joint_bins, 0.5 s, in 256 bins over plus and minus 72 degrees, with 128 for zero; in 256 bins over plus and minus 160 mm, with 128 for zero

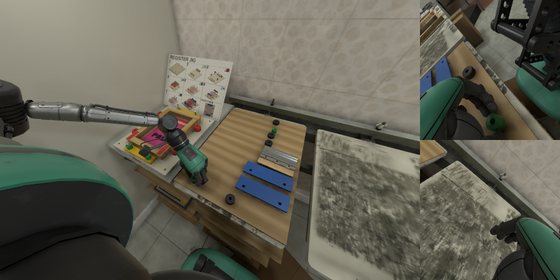R joints 12 42 16 126 44 -94 14, 445 -331 956, 2 -2 -100, 100 -1 2, 96, tips 15 -12 123, 21 106 124, 4 106 125, -13 107 122, -28 104 102. L joints -35 102 16 121 125 -53 -85, 310 268 823, -2 -1 -100, 18 98 -1, 30, tips 15 -25 124, 24 -69 125, 6 -69 125, -10 -40 66, -21 -39 59. Torso joints 229. Base. Head 30 38. Camera 120 71 1285, 60 38 -71, 49 -87 -5

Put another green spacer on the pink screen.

128 128 128 128 128 128 128 255 128 128 128 128 128 128 128 128 128 128 128 128 128 128 128 128 128 128 128 128 128 128 54 128 124 128 128 132 128 128 132 128 128 128 128 128 128 128 128 128 128 128 128 128
